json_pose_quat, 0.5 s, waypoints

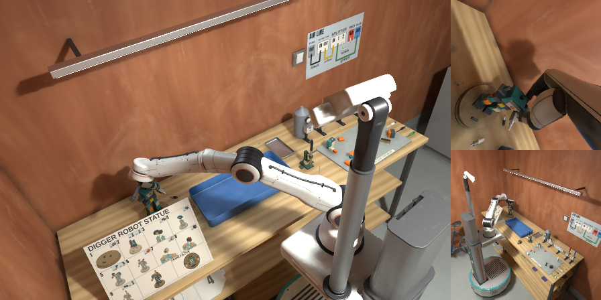R 771 433 181, 14 -38 -91, 95 31 1, 10, tips 22 45 176, 22 88 179, 9 64 89, -14 61 80, -31 60 72. Base. Camera -339 650 1251, 66 -37 -65, -58 -81 -12
{"arm": {"position": [0.771, 0.433, 0.181], "rotation": [0.171, 0.575, 0.792, -0.117], "gripper": 0.010, "thumb": [0.022, 0.045, 0.176], "index": [0.022, 0.088, 0.179], "middle": [0.009, 0.064, 0.089], "ring": [-0.014, 0.061, 0.080], "little": [-0.031, 0.060, 0.072]}, "base": [0.000, 0.000, 0.000]}

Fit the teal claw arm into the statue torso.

{"arm": {"position": [0.772, 0.433, 0.184], "rotation": [0.171, 0.575, 0.791, -0.118], "gripper": 0.023, "thumb": [0.022, 0.036, 0.176], "index": [0.021, 0.098, 0.178], "middle": [0.009, 0.063, 0.095], "ring": [-0.014, 0.058, 0.089], "little": [-0.031, 0.058, 0.076]}}
